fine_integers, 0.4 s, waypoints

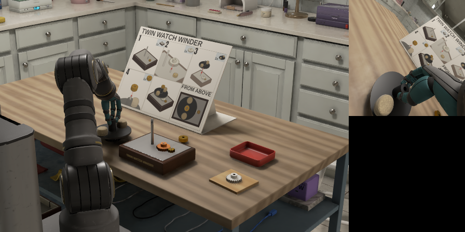R 481 397 63, 0 0 -100, 95 32 0, 16, tips 13 24 104, 21 53 105, 5 53 105. Base. Camera -614 -857 732, 69 62 -37, 67 -74 0
48134,39667,6339,18375,25463,-17,1598,1275,2441,10446,2083,5271,10510,539,5327,10533,0,0,0

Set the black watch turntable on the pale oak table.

48124,39645,6298,18384,25467,-32,2342,1261,2018,10467,2096,5704,10529,544,5774,10555,16,3,-4
